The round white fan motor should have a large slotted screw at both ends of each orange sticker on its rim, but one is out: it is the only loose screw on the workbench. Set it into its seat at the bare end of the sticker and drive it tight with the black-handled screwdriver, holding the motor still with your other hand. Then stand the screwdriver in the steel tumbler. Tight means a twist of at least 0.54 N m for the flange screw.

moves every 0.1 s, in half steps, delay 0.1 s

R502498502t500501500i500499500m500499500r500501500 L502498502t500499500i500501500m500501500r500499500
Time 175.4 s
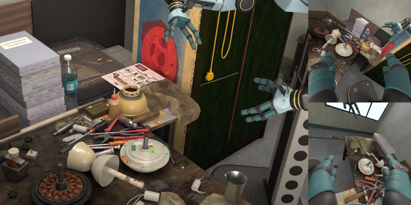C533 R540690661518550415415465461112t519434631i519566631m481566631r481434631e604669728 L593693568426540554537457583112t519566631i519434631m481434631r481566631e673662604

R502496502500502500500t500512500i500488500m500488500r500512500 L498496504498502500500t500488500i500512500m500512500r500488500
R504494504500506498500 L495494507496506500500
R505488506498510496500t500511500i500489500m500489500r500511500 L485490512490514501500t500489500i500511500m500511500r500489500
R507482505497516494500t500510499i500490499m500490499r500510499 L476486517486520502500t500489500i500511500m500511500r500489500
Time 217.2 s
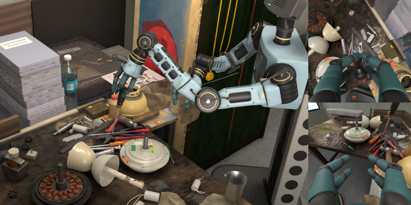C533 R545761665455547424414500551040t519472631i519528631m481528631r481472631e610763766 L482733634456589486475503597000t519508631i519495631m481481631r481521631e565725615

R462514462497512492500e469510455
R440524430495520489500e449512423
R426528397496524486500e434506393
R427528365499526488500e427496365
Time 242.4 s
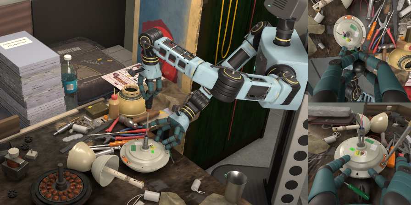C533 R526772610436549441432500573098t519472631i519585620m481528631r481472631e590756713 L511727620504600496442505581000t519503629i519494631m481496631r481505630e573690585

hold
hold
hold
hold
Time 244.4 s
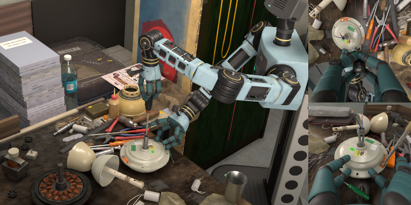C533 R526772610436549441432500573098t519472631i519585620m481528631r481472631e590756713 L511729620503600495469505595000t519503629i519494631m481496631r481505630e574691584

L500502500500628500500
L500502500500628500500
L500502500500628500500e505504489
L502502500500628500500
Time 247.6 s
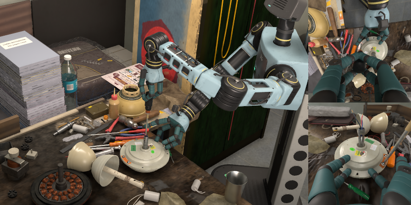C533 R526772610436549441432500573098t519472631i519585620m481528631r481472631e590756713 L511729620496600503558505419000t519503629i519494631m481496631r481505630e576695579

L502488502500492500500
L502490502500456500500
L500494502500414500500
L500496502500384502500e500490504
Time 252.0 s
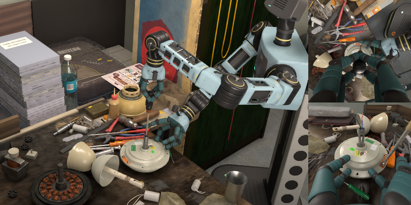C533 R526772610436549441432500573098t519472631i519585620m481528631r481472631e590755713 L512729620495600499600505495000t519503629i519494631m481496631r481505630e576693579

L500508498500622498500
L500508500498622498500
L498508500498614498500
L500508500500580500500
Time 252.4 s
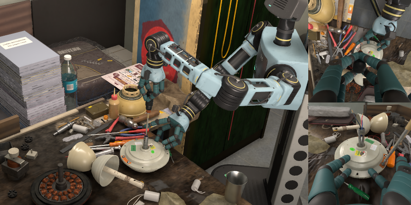C533 R526772610436549441432500573098t519472631i519585620m481528631r481472631e590755713 L512729620495600502571505430000t519503629i519494631m481496631r481505630e576695579

L500508500500542500500
hold
hold
hold
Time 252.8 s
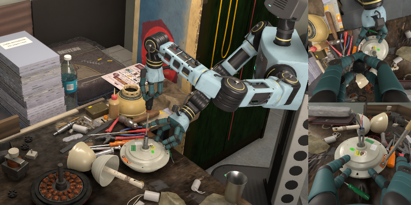C533 R526772610436549441432500573098t519472631i519585620m481528631r481472631e590755713 L512729620496600503550505413000t519503629i519494631m481496631r481505630e576695579

L500502500
L500498500
L500494500e502490502
L500492500500494498500
L502492502500456500500
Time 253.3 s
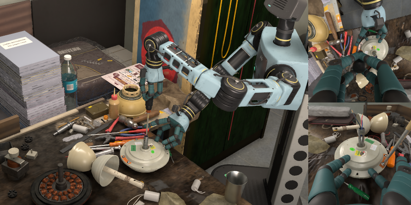C533 R526772610436549441432500573098t519472631i519585620m481528631r481472631e590756713 L512728620496600503550505414000t519503629i519494631m481496631r481505630e576694579

L502494502500412500500
L502496502500380500500
L500498502502370500500e500492504
L500500502502368502500
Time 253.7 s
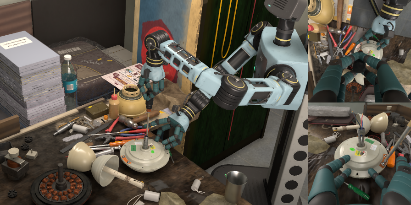C533 R526772610436549441432500573098t519472631i519585620m481528631r481472631e590756713 L512727620495600501591505459000t519503629i519494631m481496631r481505630e576694579

L500500502500368502500
L502500502500368500500
L502498502500368500500e497488510
L500500502500368500500
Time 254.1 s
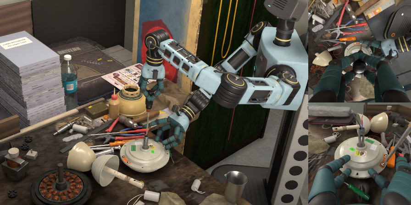C533 R526772610436550441432500573098t519472631i519585620m481528631r481472631e590756713 L512727620496600497593505537000t519503629i519494631m481496631r481505630e575692580

L500498502500368502500
L500500500500366502500
L500500500500366502500e495494511
L500500502500368502500
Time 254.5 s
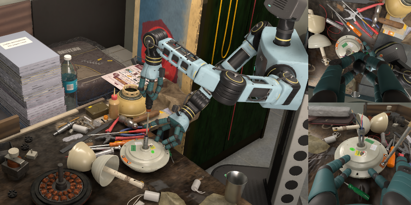C533 R526772610436550441432500573098t519472631i519585620m481528631r481472631e590755713 L512728620499600495537505593000t519503629i519494631m481496631r481505630e574691582

L500500502500368502500
L500502502500368500500e497496510
L500502500502374500500
L500500500500412500500
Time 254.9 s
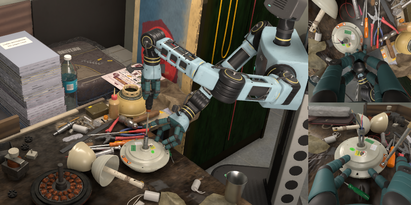C533 R526772610436549441432500573098t519472631i519585620m481528631r481472631e590755713 L512728620502600496459505591000t519503629i519494631m481496631r481505630e574690584

hold
L502498502500486500500
hold
hold
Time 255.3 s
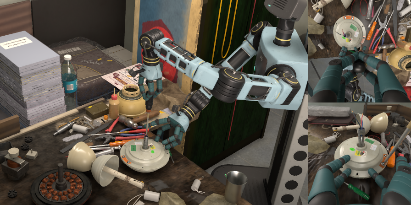C533 R526772610436549441432500573098t519472631i519585620m481528631r481472631e590755713 L512728620503600497442505581000t519503629i519494631m481496631r481505630e574690584

L500500500
L500500500500504500500
L500500500500522500500
L502500502500538500500
L502502502500536500500
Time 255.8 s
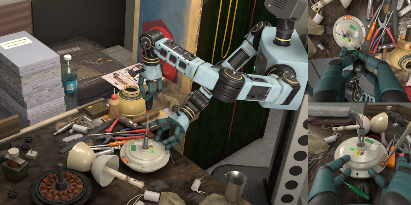C533 R526772610436549441432500573098t519472631i519585620m481528631r481472631e590755713 L512728620503600496447505585000t519503629i519494631m481496631r481505630e574691584

hold
L500504500
L500504500
L500506500
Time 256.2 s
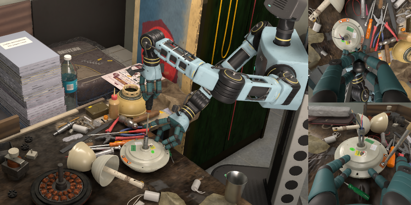C533 R526772610436549441432500573098t519472631i519585620m481528631r481472631e590755713 L512728620502600496458504591000t519503629i519494631m481496631r481505630e574691583

hold
L500508500
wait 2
L500502500
L500498500500498500500
L500496502500488500500
L500498502500478500500
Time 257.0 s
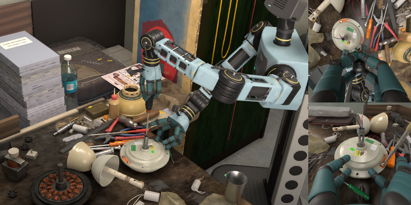C533 R526772610436549441432500573098t519472631i519585620m481528631r481472631e590756713 L512728620502600496457504590000t519503629i519494631m481496631r481505630e574691583

L502498502500480500500
L502498500
hold
hold
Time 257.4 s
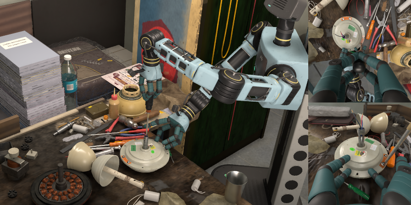C533 R526772610436549441432500573098t519472631i519585620m481528631r481472631e590755713 L512728620503600497449504586000t519503629i519494631m481496631r481505630e574691583

hold
L500500500498502500500
L500500498498504500500
hold
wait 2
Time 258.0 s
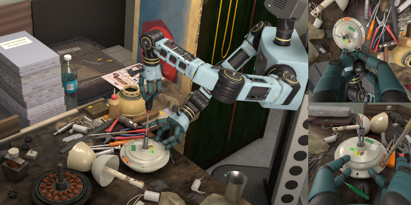C533 R526772610436549441432500573098t519472631i519585620m481528631r481472631e590755713 L511728620503600496450505587000t519503629i519494631m481496631r481505630e574691584

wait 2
L502502500
L502504500
L502506500
L500508502e502496500
hold
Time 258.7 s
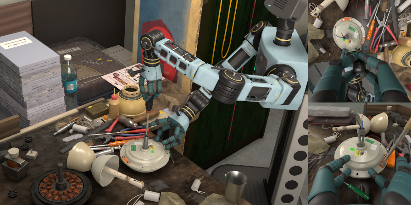C533 R526772610436549441432500573098t519472631i519585620m481528631r481472631e590755713 L512729619503600496450505587000t519503629i519494631m481496631r481505630e574691583

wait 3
L500502500
L500496500
hold
L500496502
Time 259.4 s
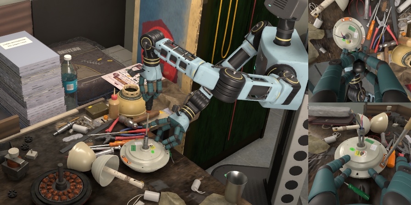C533 R526772610436549441432500573098t519472631i519585620m481528631r481472631e590755713 L512728619503600496450505587000t519503629i519494631m481496631r481505630e574690584

hold
hold
hold
hold
L502500502
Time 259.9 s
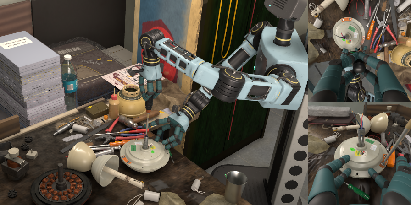C533 R526772610436549441432500573098t519472631i519585620m481528631r481472631e590755713 L512728620503600496450505587000t519503629i519494631m481496631r481505630e574690584

hold
hold
L500498502
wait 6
L502500502
hold
hold
hold
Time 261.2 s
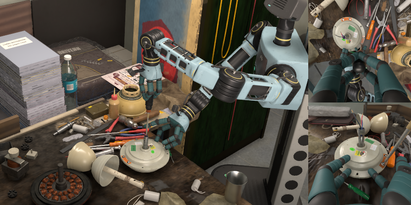C533 R526772610436549441432500573098t519472631i519585620m481528631r481472631e590755713 L512728620503600496450505587000t519503629i519494631m481496631r481505630e574690584

hold
hold
L500500502
hold
L500502502
L500504502
L500506500
L502508500
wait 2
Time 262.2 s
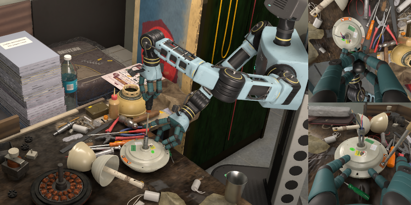C533 R526772610436549441432500573098t519472631i519585620m481528631r481472631e590755713 L512729620502600496450505587000t519503629i519494631m481496631r481505630e574690584

hold
L500506500
L500504500
hold
hold
L500504498
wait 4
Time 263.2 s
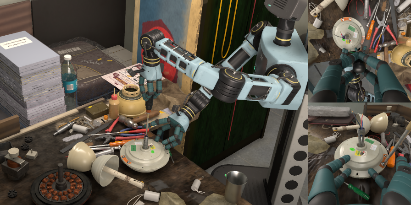C533 R526772610436549441432500573098t519472631i519585620m481528631r481472631e590755713 L512729620503600496450505587000t519503629i519494631m481496631r481505630e574690584

L500506498
hold
hold
hold
L500504500
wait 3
L502504498
hold
L500502498
hold
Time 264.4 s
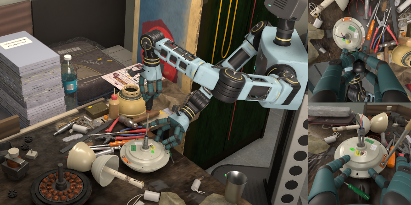C533 R526772610436549441432500573098t519472631i519585620m481528631r481472631e590755713 L512728619503600496450505587000t519503629i519494631m481496631r481505630e574690583

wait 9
L502502498
hold
hold
L500502498
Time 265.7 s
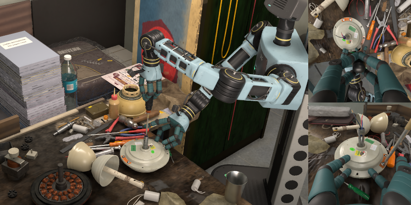C533 R526772610436549441432500573098t519472631i519585620m481528631r481472631e590755713 L512728619503600496450505587000t519503629i519494631m481496631r481505630e574690583

hold
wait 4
L500502498
hold
hold
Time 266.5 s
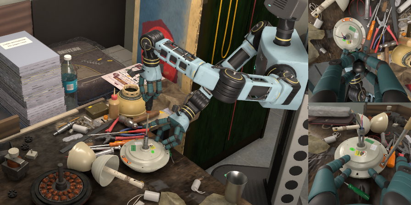C533 R526772610436549441432500573098t519472631i519585620m481528631r481472631e590755713 L511728619503600496450505587000t519503629i519494631m481496631r481505630e574690583

hold
hold
L500502498
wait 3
L502500498
hold
hold
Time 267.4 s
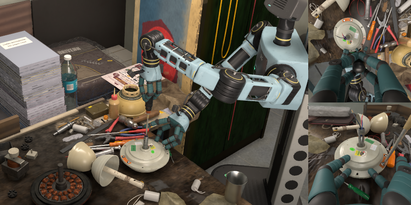C533 R526772610436549441432500573098t519472631i519585620m481528631r481472631e590755713 L512728618503600496450505587000t519503629i519494631m481496631r481505630e574690583

hold
hold
hold
hold
hold
hold
hold
hold
hold
L500500500
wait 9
L500500500
hold
hold
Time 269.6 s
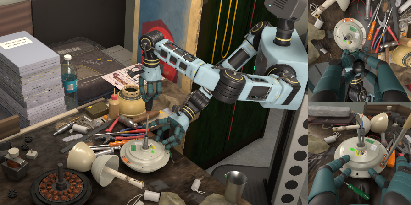C533 R526772610436549441432500573098t519472631i519585620m481528631r481472631e590755713 L511728618503600496450505587000t519503629i519494631m481496631r481505630e574690583

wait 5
L500502500
hold
L502504500
hold
L500506500
hold
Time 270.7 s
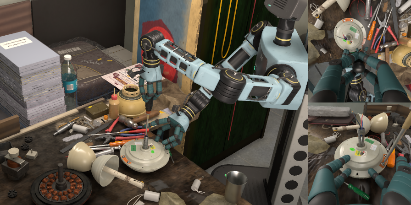C533 R526772610436549441432500573098t519472631i519585620m481528631r481472631e590755713 L511729618503600496450505587000t519503629i519494631m481496631r481505630e574691583

hold
L500506502500500500500
hold
hold
L500506500
hold
L502504500
L502502502
hold
L500500502
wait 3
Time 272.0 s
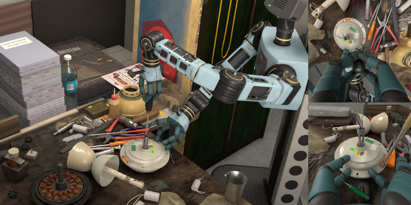C533 R526772610436549441432500573098t519472631i519585620m481528631r481472631e590755713 L512728618503600496450505587000t519503629i519494631m481496631r481505630e574691583

hold
hold
L502500500
L504500500
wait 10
L500498502
hold
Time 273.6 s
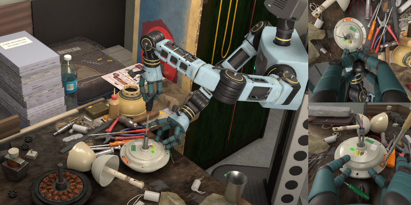C533 R526772610436549441432500573098t519472631i519585620m481528631r481472631e590755713 L512728618503600496450505587000t519503629i519494631m481496631r481505630e575691582

hold
hold
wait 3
L502498502500502500500
L502496502500504500500
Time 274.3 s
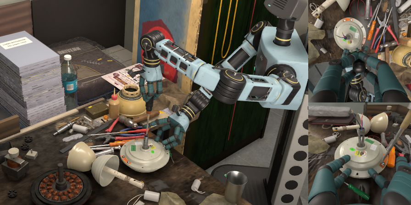C533 R526772610436549441432500573098t519472631i519585620m481528631r481472631e590755713 L512728618503600496451505587000t519503629i519494631m481496631r481505630e575690582

L500496504500512500500
L501496506500518500500
L499498508500520500500
L499500510500518500500
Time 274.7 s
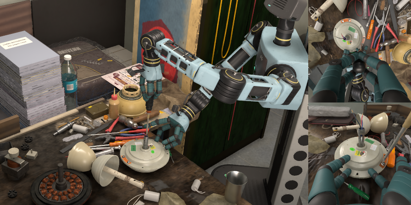C533 R526772610436549441432500573098t519472631i519585620m481528631r481472631e590755713 L512728619502600496459505591000t519503629i519494631m481496631r481505630e574690583

hold
L500502504
hold
hold
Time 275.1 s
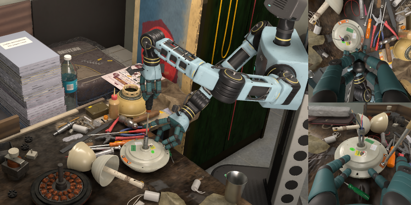C533 R526772610436549441432500573098t519472631i519585620m481528631r481472631e590755713 L512728620502600496463505593000t519503629i519494631m481496631r481505630e574691583

hold
L500502500500498500500
L500502500500496500500
hold
L502502502
